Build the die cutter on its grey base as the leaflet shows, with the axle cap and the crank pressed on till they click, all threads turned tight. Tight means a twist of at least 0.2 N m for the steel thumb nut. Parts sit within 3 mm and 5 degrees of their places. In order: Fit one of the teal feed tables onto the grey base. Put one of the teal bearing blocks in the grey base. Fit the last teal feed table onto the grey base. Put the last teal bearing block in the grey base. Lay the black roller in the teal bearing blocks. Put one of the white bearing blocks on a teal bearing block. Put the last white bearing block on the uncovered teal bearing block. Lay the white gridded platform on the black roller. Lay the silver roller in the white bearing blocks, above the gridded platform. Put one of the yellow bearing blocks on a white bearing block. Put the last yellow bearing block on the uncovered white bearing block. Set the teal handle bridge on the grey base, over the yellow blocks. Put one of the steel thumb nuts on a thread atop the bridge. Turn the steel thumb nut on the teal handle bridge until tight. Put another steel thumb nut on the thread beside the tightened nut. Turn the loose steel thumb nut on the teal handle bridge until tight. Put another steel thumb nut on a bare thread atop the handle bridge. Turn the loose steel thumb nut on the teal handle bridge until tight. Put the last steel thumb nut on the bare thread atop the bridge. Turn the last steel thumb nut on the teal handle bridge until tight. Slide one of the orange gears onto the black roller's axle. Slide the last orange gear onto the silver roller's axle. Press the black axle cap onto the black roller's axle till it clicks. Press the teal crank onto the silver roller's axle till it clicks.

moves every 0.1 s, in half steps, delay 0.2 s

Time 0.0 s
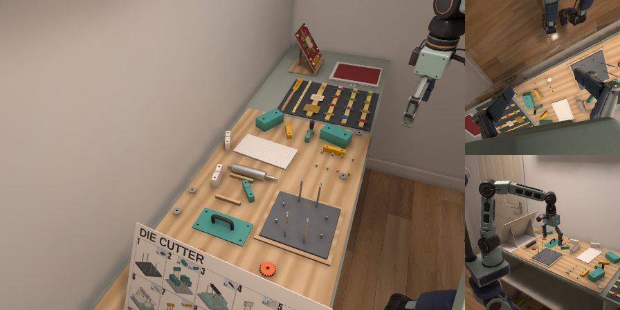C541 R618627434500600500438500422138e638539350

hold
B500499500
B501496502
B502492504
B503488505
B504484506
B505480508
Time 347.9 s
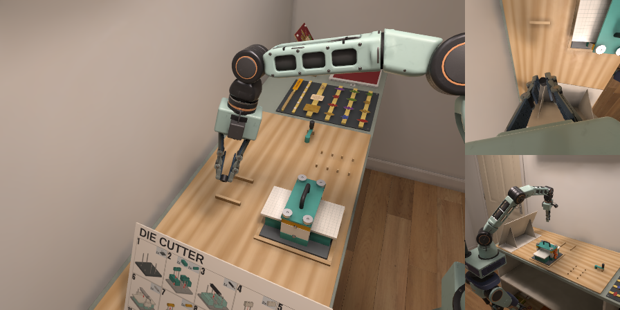C541 R495643402476596489596522484017e590563371

R571532577485510498500
R568532573484508500500
R570532574482508499500
R570532574482510499500
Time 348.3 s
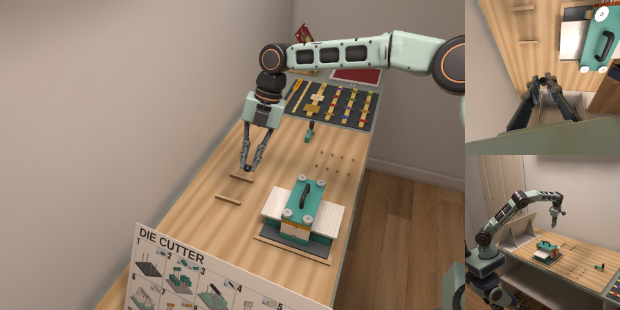C541 R511651418475595480595519474017e598569381

R572538570480508498500
R574544564479508497500
R572552554478508498500
R575560542478506498500
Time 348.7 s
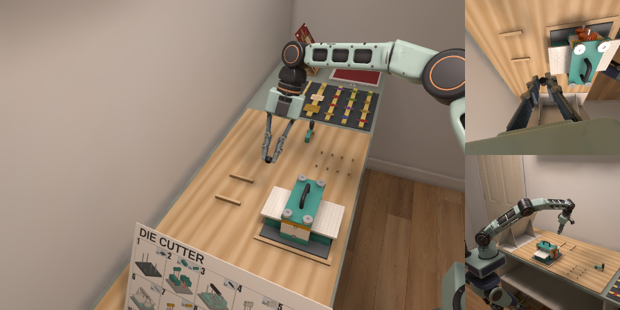C541 R527659433475591467593513465017e602582391

R576568529477506496500
R574574516475506495500
R573576510479504497500
R575580507483502497500
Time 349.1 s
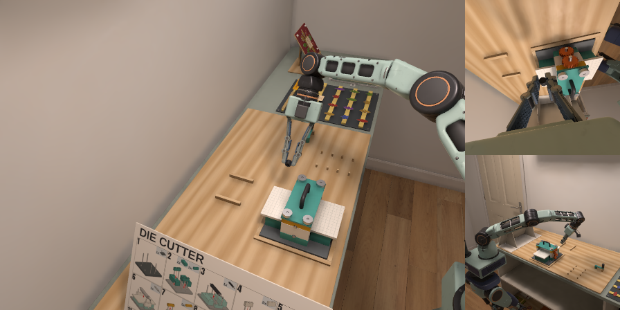C541 R543673440474584452591504459017e606598399

R569576506e539548516
R563572503498500499500e543528509
R542552492e537504501
R518530481
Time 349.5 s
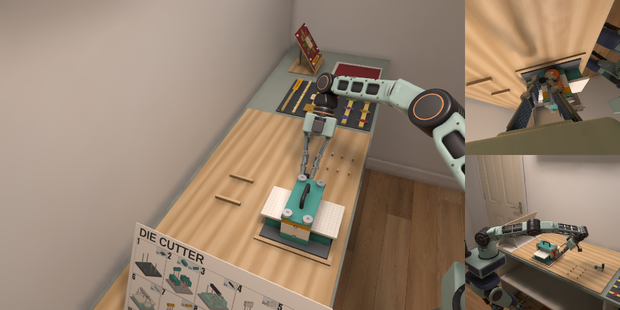C541 R559690441474580446591500458017e613609403

R501512479
R496502486
R495500492
hold
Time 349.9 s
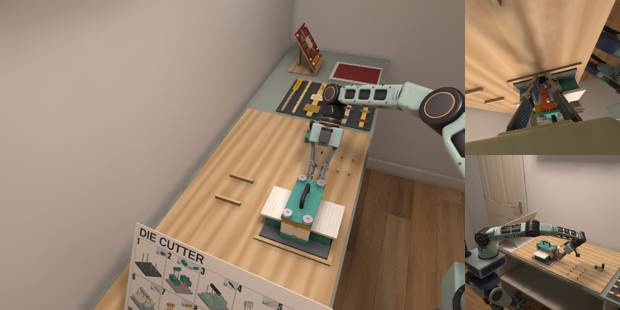C541 R561694437475580446591500458017e617607403

hold
hold
R500500500506504497500
R503500499510506494500
R502498497509504496500
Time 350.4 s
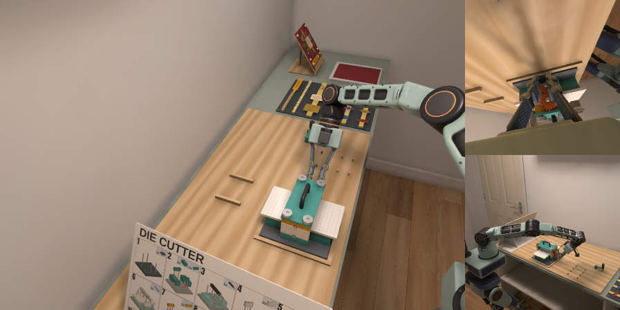C541 R560694437475580446590500457017e618605402

R498500496
R496500495
R497500494
R496500491
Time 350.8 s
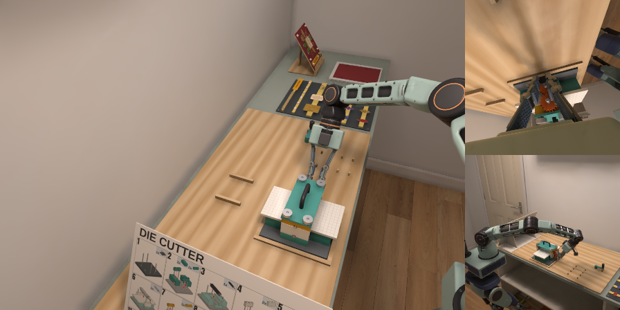C541 R560694436475584451589500455017e619601401

R496500491
R496498491
R496498491
R497500494
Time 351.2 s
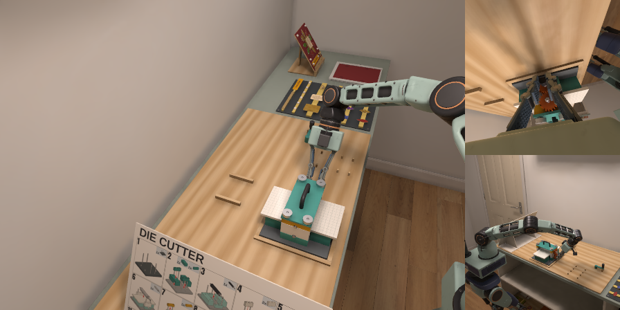C541 R560694434475584451589500455017e620599400

hold
hold
R497500494
R496500491
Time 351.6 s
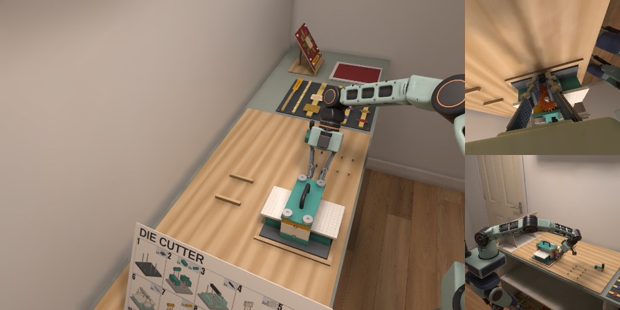C541 R559694434475584452589500455017e620599400

R496498491
R494498490
R494498490
R494498490
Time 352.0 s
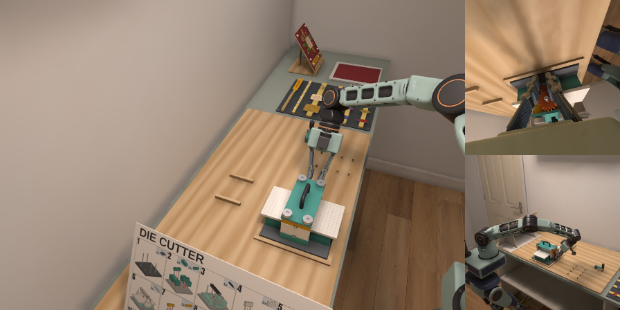C541 R559694432475584452589500455017e620598400

hold
hold
hold
R498498499
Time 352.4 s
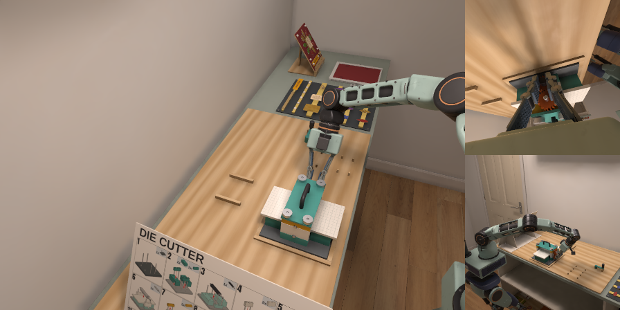C541 R558694431475584452589500455017e620597400

R502498504
R504498509
R505498512
R504498509
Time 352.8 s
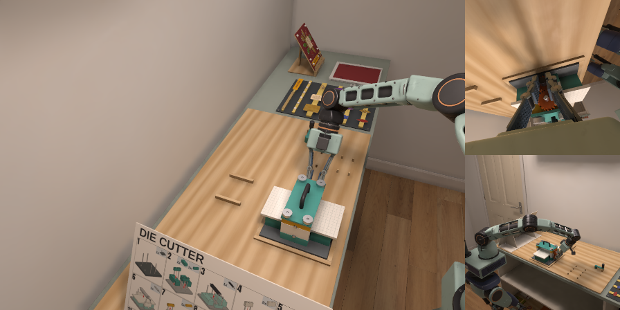C541 R558694432475584451590500455017e620598400

hold
hold
R501498503
R499498497
R499498495
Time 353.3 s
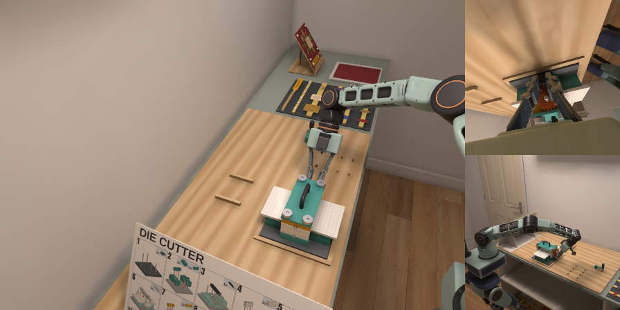C541 R558695432475583451590500456017e620599400

R497498494
R498498499
R501498503498500499514
hold
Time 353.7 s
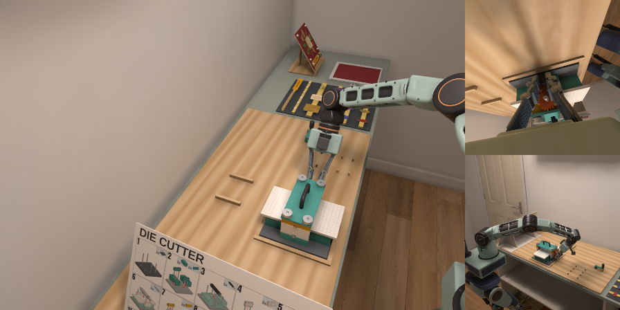C541 R558695431475584451589500455017e620598400

R502500501500500500500
hold
R502500504
R511500525503500499500
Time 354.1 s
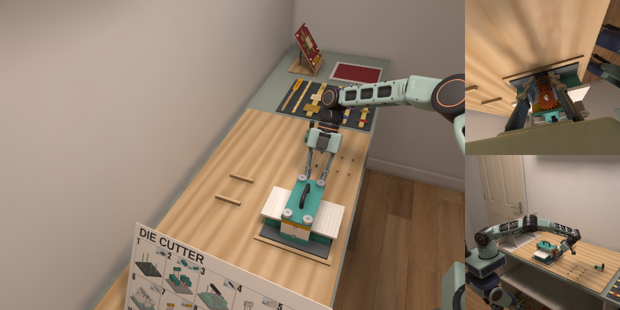C541 R558694432476584451589500455031e620598400

R521500547506500497500
R523500555517500491500
R519498555529500487500
R514494555534500485500
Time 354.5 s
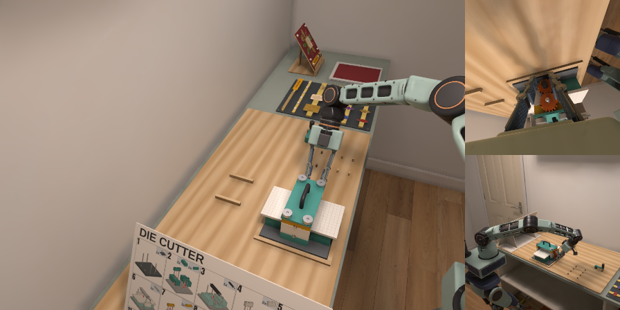C541 R561694439477586454589500455031e618600401

R510492554532500484507
R506490557532500484500
R504490556533498483500
R504488556535498484500
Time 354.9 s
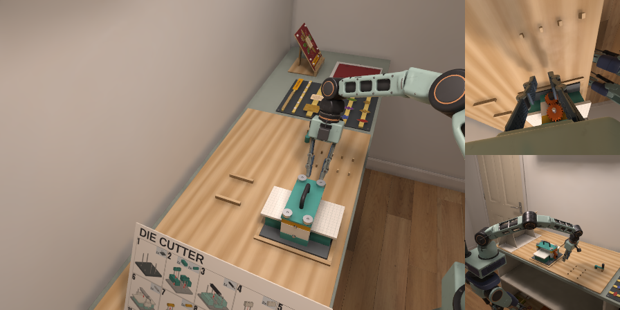C541 R564693451487596476590500456034e614592397

R503488558534500485500
R503488558532500484500
R501488557532500484500
R501488554535500484500
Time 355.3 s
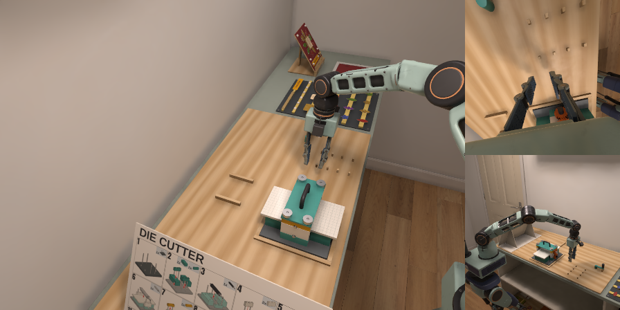C541 R565690463499600500590501456038e607586394

R502488555535500484500
R502488555532500484500
R503488558532498484500
R504486556533498483500
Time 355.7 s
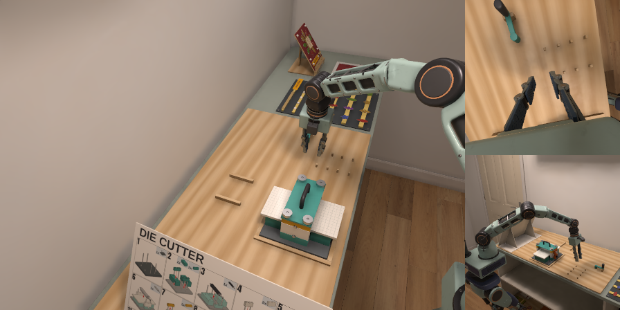C541 R566687475511596525590501457038e599582390

R502486555533500483500
R502488555534500485500
R502488555534500485500
R504488556533500483500e453524493
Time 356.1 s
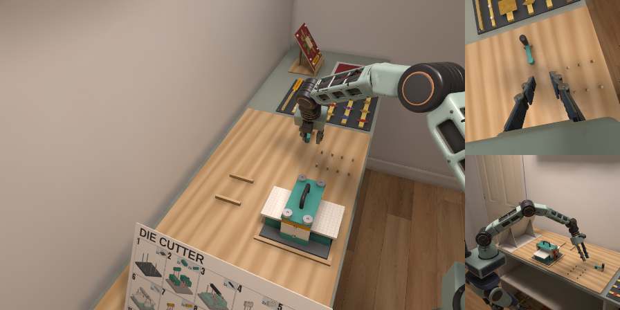C541 R566684488522585547590500457038e589583388

R502488555532500484500
R502490548529500487500
R501490538525500489500
R500494523516500493500
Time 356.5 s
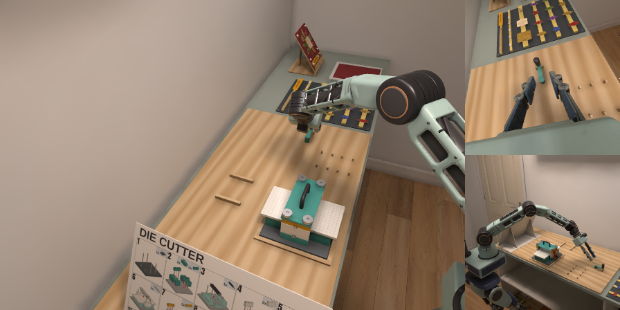C541 R567682500531569566591500458038e579589387

hold
hold
hold
R503522499
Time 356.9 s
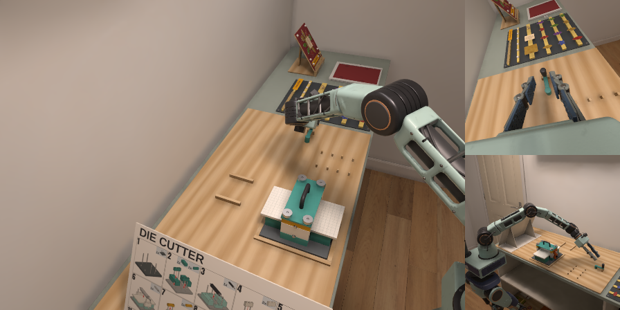C541 R567680504533561572591500458038e576592386

R503546499
R503558499
R500556500
R500556500
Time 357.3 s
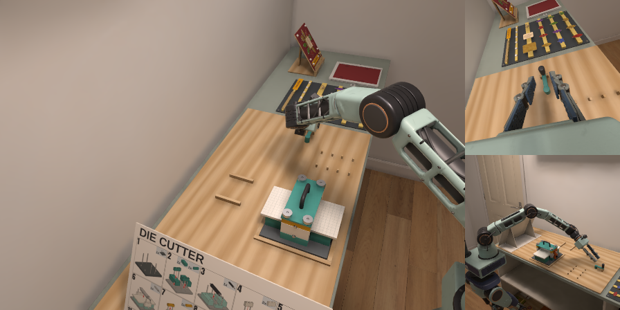C541 R567687503534561572591500458038e575596387

R500554500
R500538500
R500520500
hold
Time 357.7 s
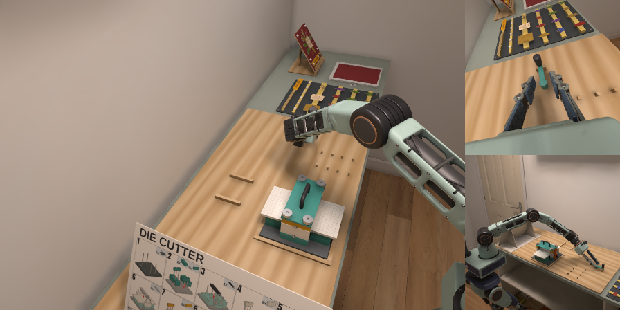C541 R567699504534561572591500458038e573604389

hold
R500498500500500500462
hold
hold
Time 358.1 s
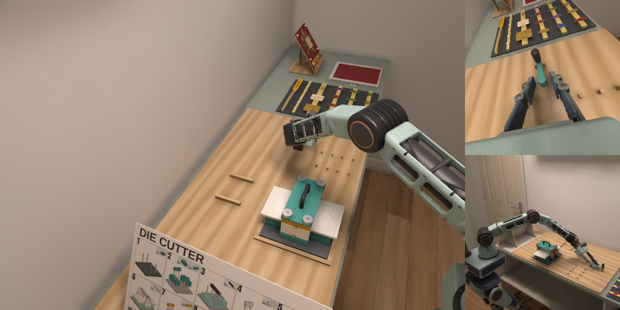C541 R567700504533561572591500458038e573605389

hold
hold
hold
hold
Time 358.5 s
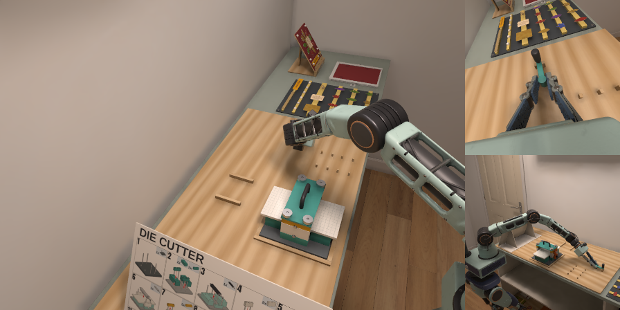C541 R567700504534561572591500458019e573605389

hold
R501482491491500504500
R500464481482500508500
R498456471472500512500
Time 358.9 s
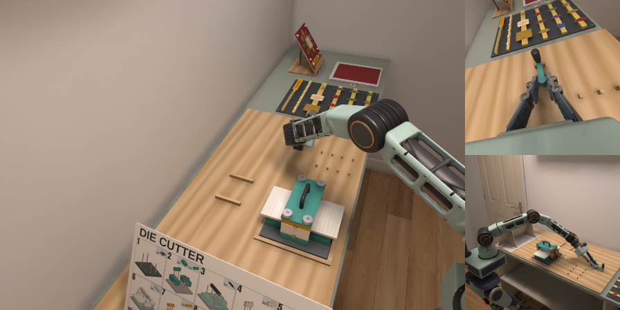C541 R567699503533563570591500458019e574603389

R498462464468500516500
R496468456464500518500
R496470451464500518500
R496474451465500516500
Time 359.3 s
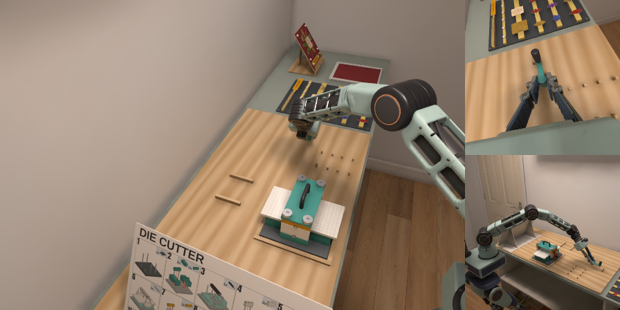C541 R567690495525580554591500458019e587591391

R495476449463500515500
R496478447462500517500
R496482447462500517500
R495486446465500516500
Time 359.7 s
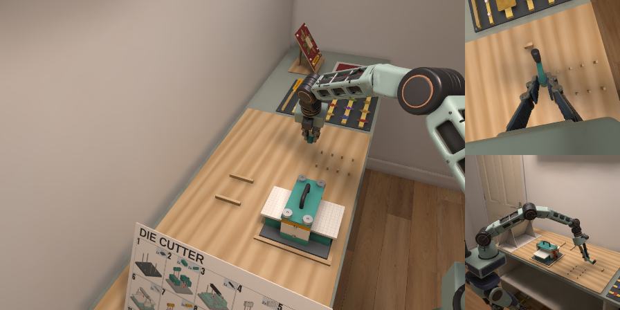C541 R566685484515594531591500458019e598586393

R496488444465500516500
R497490442462500517500
R497494442462500517500
R497498442463500515500
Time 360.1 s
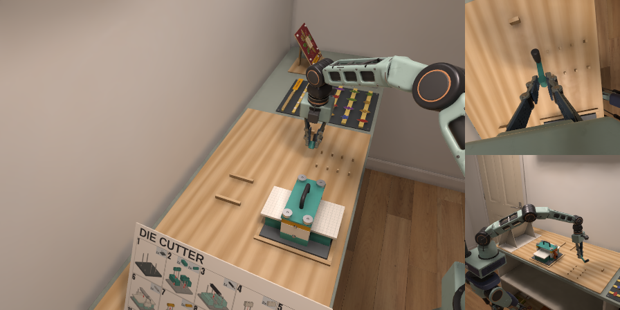C541 R565682473502600506591500458019e605588395

R497502442465500516500
R497504442465500516500
R499504443463500515500
R496506444463500515500
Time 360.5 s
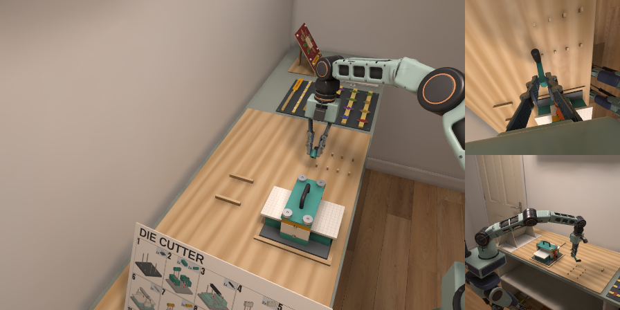C541 R564682460490597480590500457019e610594398

R496508444465500516500
R498508445465500516500
R496508447466500515500
R493506452476500509500
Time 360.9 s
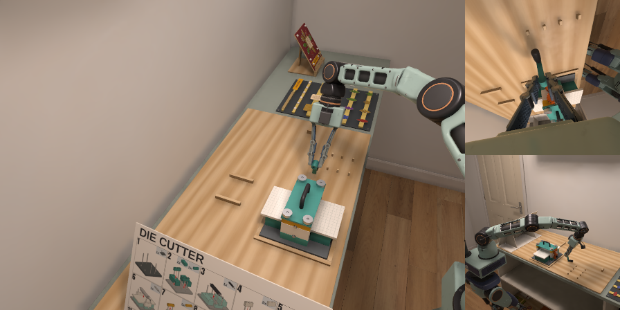C541 R564683448478587455590500457019e613602401

R489502456487500506500
R490500469
R494502483
R497500494e505500503
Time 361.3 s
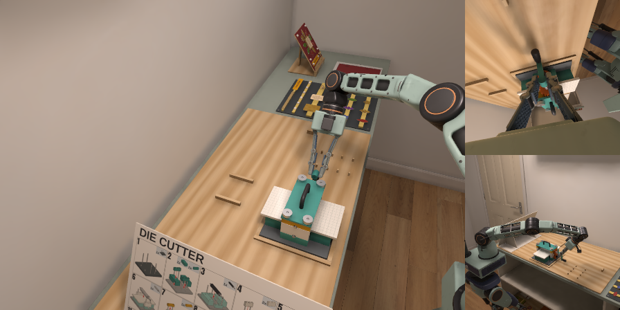C541 R562684439474579445590500457019e617603402

hold
hold
hold
R498500496498500499500
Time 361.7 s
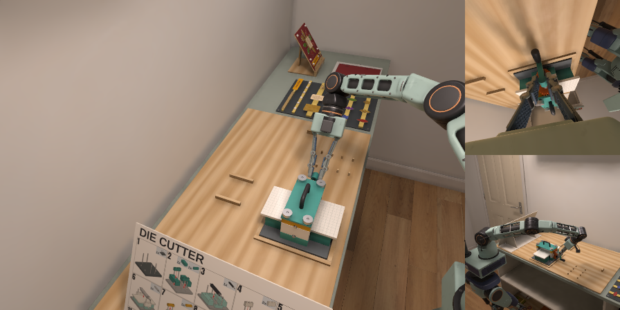C541 R561684438474579445590500457019e618603402

R495500492
R495500492
R495500492
R496500491
R494500490
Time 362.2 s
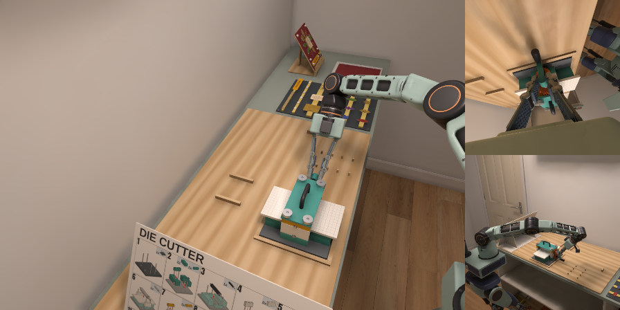C541 R560684437474579444590499457019e617602401

R496500491
R496500491
R497500494
hold
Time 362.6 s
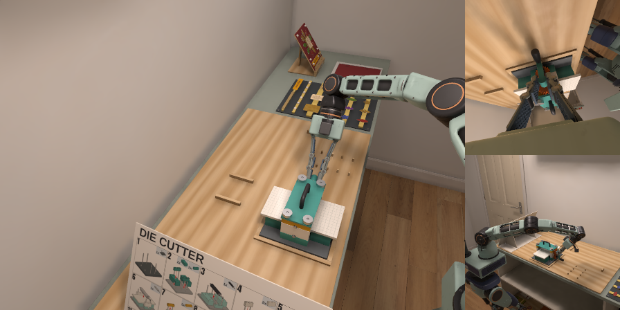C541 R559685434474579444590499457019e618601401

hold
hold
R499500497
R497500494
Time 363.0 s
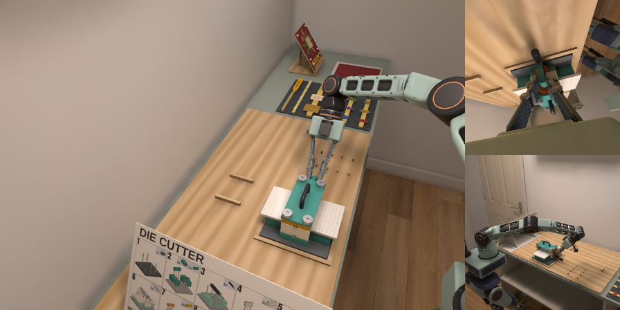C541 R559685434474579444590499457019e618600401

R495498492
R496498491
R495500488
R494500487498500499500
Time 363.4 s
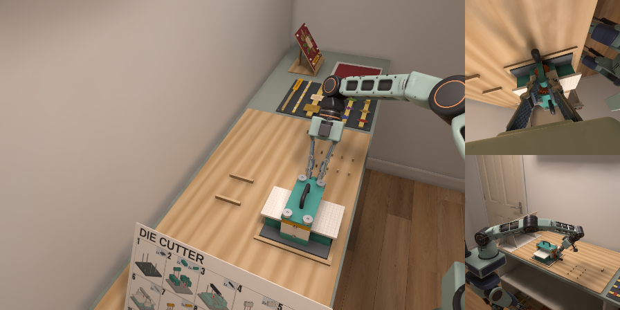C541 R559684433475579445590499457019e619599400

hold
R494500487
hold
hold
R498500496
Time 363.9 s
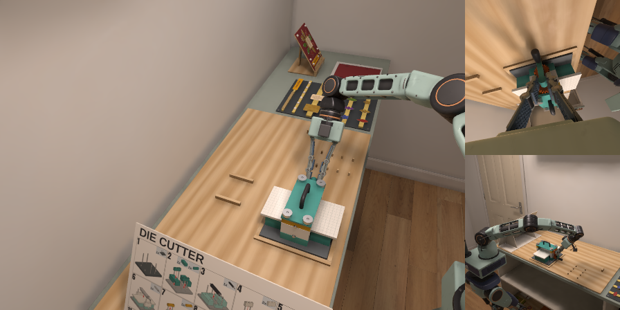C541 R559685433475580445590499457019e619598400

R501500505
R504500509
R506498513
hold
hold
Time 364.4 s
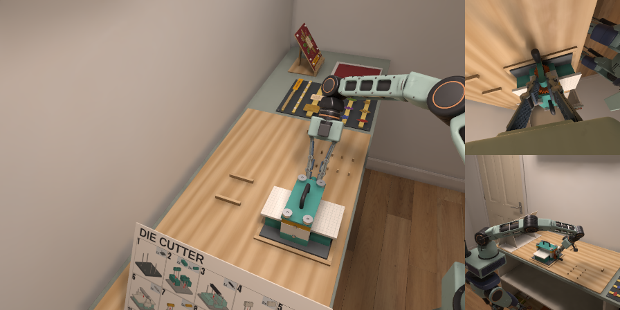C541 R559685433475579444591498458019e618600401

R502498504
R499498497
R499498495
hold
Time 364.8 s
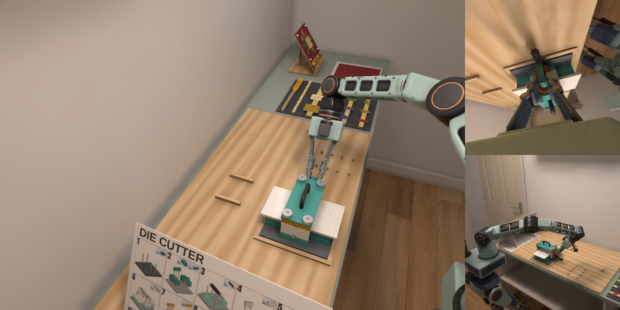C541 R559685433475579444590499457019e618600401

hold
R501500503500500500514
hold
hold
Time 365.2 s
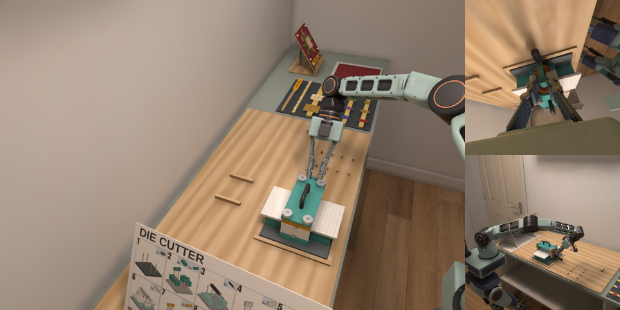C541 R559685433475579444590499457019e618600401

hold
R502500504
R511500525
R524496546
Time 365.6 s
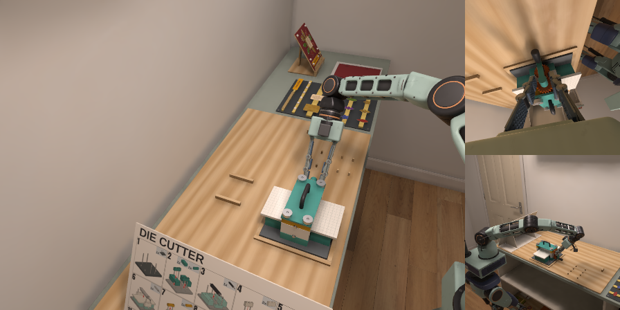C541 R559685433475579444590499457033e618600401

R541482552
R554462543
R561442515
R561428487500500500527
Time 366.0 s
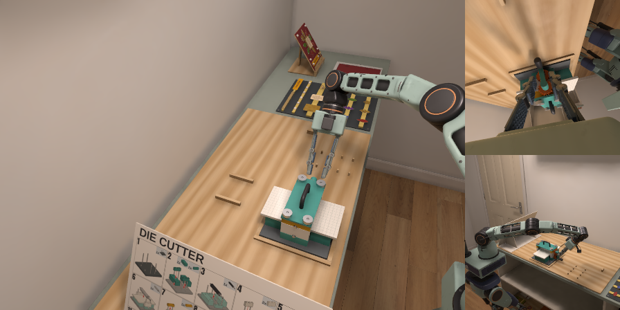C541 R565682442475579444590499457033e616606402

R558420472
R555422470
R547434475
R536450482
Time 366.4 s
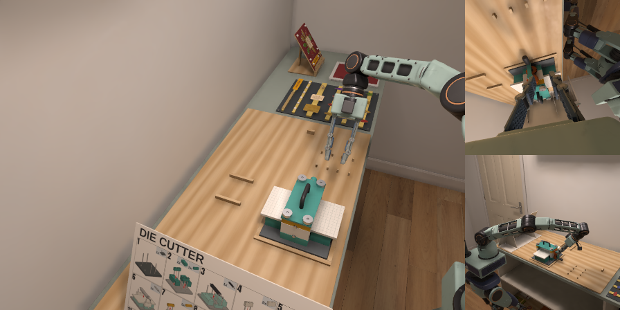C541 R578666439474579445590499457046e628591397

R520472489
hold
R500500500
hold
